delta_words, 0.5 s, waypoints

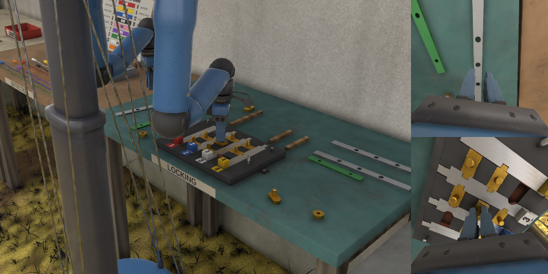R 50 715 1446, 0 100 1, -12 0 -99, 11. L -209 679 1815, 0 100 0, -37 0 93, 21. Base. Camera 769, 0 44 90, 100 0 0

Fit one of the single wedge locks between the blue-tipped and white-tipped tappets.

R down 5 away 1 tipnear 2 tipleft 1 close 11 L right 0 B500500500
